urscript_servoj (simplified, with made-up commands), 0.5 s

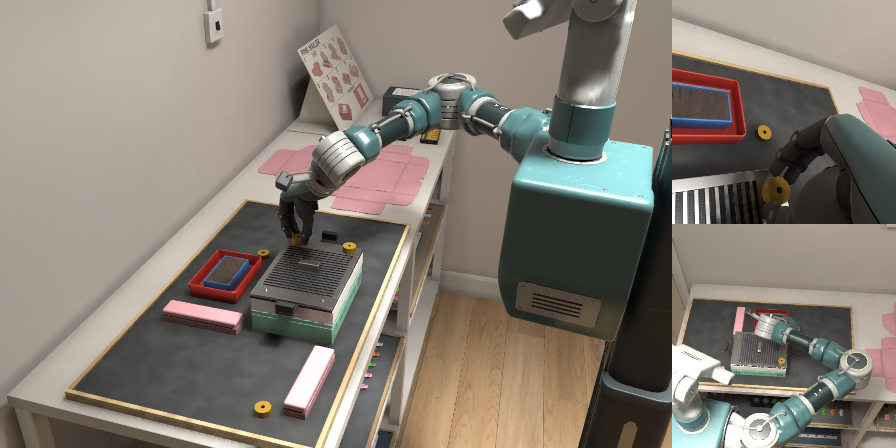R joints 89 45 -96 117 49 -91 102, 535 -135 114, 0 1 -100, 88 -48 0, 22, tips 14 27 124, 24 63 125, 5 64 125, -10 42 56, -22 42 51. Torso joints 653. Base. Camera 21 855 743, 35 -81 -48, -91 -41 2
servoj([1.5465, 0.7906, -1.6766, 2.0397, 0.8599, -1.5939, 1.7809])
rq_move(196)
set_thumb([0.014, 0.027, 0.124])
set_index([0.024, 0.063, 0.125])
set_middle([0.005, 0.064, 0.125])
set_ring([-0.010, 0.042, 0.056])
set_little([-0.022, 0.042, 0.051])
set_torso([0.653])
set_base([0.000, 0.000, 0.0000])

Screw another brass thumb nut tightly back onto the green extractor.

servoj([1.5940, 1.0211, -1.7313, 1.9971, 1.1427, -0.8950, 0.6546])
rq_move(149)
set_thumb([0.015, 0.020, 0.124])
set_index([0.024, 0.074, 0.125])
set_middle([0.006, 0.074, 0.125])
set_ring([-0.010, 0.041, 0.064])
set_little([-0.021, 0.039, 0.057])
set_torso([0.655])
set_base([0.000, 0.000, -0.0006])
